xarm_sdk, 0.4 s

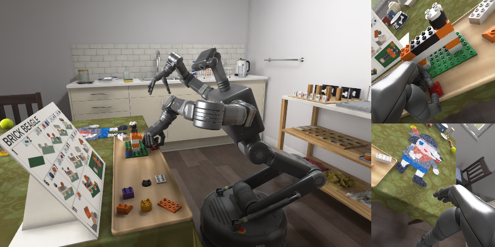R 474 -244 206, 0 0 -100, 100 0 0, 96, tips 15 -12 123, 21 106 124, 4 106 125, -13 107 122, -28 104 102. L 522 187 8, 0 0 -100, -96 -27 0, 8, tips 18 -30 107, 18 -61 108, 7 -43 74, -9 -40 65, -21 -39 59. Base. Camera 507 1195 403, -13 -96 -27, -99 14 -2
right.set_servo_cartesian([473.5, -243.6, 205.8, -179.8, 0.0, 89.9])
right.set_gripper_position(850)
right.move_thumb(15.0, -12.0, 123.1)
right.move_index(21.1, 105.7, 124.2)
right.move_middle(4.0, 106.3, 125.3)
right.move_ring(-12.5, 106.7, 121.6)
right.move_little(-28.1, 104.4, 102.2)
left.set_servo_cartesian([521.8, 186.9, 7.9, 179.9, 0.2, -74.6])
left.set_gripper_position(67)
left.move_thumb(17.7, -29.8, 106.8)
left.move_index(18.2, -61.3, 108.2)
left.move_middle(6.6, -43.4, 73.5)
left.move_ring(-9.5, -40.3, 65.0)
left.move_little(-21.3, -39.5, 58.7)
base.move(0.0, 0.0, 0.0)

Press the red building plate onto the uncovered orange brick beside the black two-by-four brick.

right.set_servo_cartesian([473.6, -243.5, 205.8, -179.8, 0.1, 89.9])
left.set_servo_cartesian([523.4, 187.3, 38.5, 179.8, -0.2, -75.1])
left.set_gripper_position(0)
left.move_thumb(18.8, -40.0, 101.7)
left.move_index(20.3, -49.6, 102.1)
left.move_middle(6.6, -43.4, 69.2)
left.move_ring(-10.4, -40.2, 60.6)
left.move_little(-20.4, -40.5, 55.1)
